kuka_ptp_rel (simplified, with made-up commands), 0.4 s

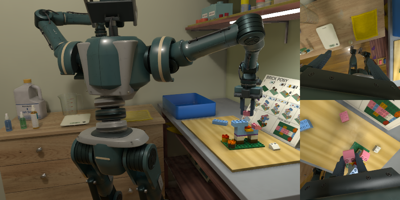R joints 36 114 -65 112 -79 60 19, 250 -540 141, 0 0 -100, -34 -94 0, 30. L joints -20 134 40 108 132 -88 41, 380 260 402, 0 0 -100, 0 -100 0, 110. Torso joints 448. Base. Camera -897 -471 465, 92 32 -23, 32 -95 -4

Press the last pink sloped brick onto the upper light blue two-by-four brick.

R: PTP_REL {A1 -1.06, A2 9.58, A3 -4.13, A4 7.13, A5 3.36, A6 -5.75, A7 27.16}
R: GRIP(0.0)
L: PTP_REL {A1 -0.05, A2 0.05, A3 0.01, A4 -0.05, A5 0.01, A6 0.01, A7 -0.01}
